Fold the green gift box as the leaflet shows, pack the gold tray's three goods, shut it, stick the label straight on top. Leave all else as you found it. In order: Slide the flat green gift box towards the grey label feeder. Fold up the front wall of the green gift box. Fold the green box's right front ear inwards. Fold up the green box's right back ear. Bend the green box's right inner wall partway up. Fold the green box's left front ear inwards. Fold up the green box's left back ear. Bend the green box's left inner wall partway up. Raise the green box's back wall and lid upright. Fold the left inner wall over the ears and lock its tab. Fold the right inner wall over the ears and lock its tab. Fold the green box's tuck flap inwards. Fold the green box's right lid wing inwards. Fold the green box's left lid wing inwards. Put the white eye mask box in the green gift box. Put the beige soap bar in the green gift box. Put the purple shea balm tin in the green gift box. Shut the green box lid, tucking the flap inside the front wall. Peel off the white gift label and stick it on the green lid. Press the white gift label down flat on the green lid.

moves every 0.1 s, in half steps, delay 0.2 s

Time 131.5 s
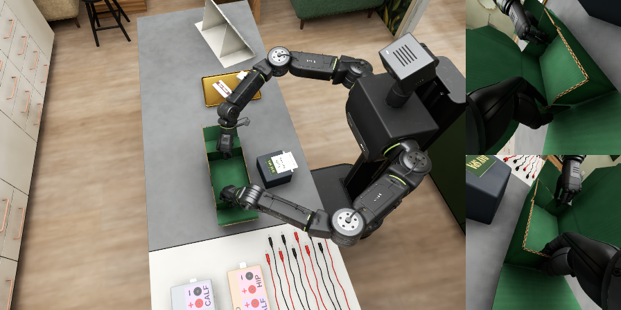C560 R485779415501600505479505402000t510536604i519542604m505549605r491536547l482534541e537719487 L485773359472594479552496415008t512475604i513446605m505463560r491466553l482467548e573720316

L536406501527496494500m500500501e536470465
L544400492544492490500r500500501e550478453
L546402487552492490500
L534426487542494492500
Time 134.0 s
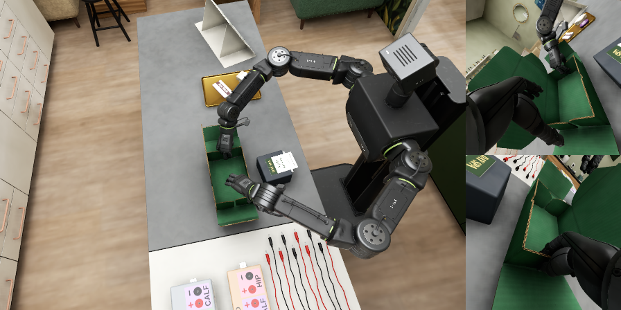C560 R485779415501600505478505402000t510536604i519542604m505549605r491536547l482534541e537719487 L497746360479597506557517420081t512510603i518411604m504412605r489411602l476416588e584713306

hold
hold
hold
Ll500498499
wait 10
L503508452513502510500t500495501i500502500m500502500r500502500l500501501
L510514404526504518500t500487502i500507501m500508500r500507500l500505503
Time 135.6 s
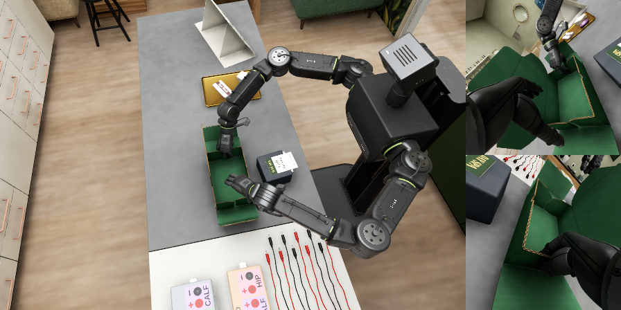C560 R485779415501600505478505402000t510536604i519542604m505549605r491536547l482534541e537719487 L497746360478597506557517420081t512510603i518411604m504411605r490410602l476412586e584713306

R499524504 L517520361535506525500t500483501i500512500m500513500r500512500l500509504
L519522345538506528500i500513500m500513500r500512500l500509504
L520522343538506530500t500495500i500510500m500511500r500512500l501508503e568570464
L518526353538506528500t500497500m500505500r500505500l501507502e552558478
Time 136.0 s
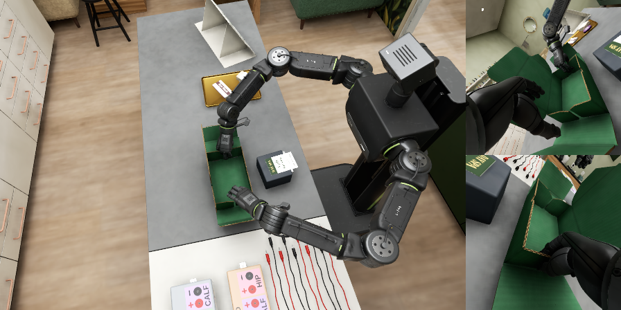C560 R484779415501600505478505402000t510536604i519542604m505549605r491537547l482534541e537719487 L499748346470594519552533421063t513496605i518422605m504421605r490419602l476419589e591720301

L513538387529506523500m500504500r500504500e534550491
L507554430520504515500i500501500e512552502
L501568470e503552509
L497578495
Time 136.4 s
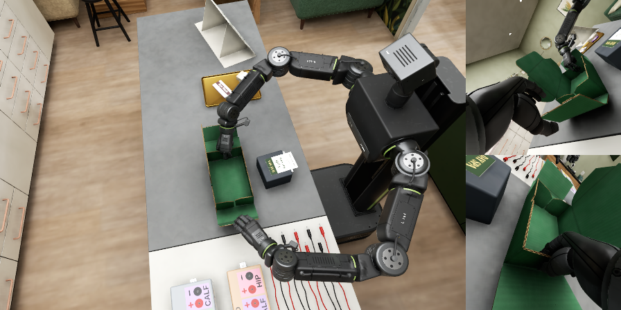C560 R484779415501600505478505403000t510536604i519542604m505549605r491537547l482534541e537719487 L501752325458583537544554428051t513492604i518429605m504429605r490428602l477427592e600730296

L495582505
L494582511e498548516
L494582511
L496578516
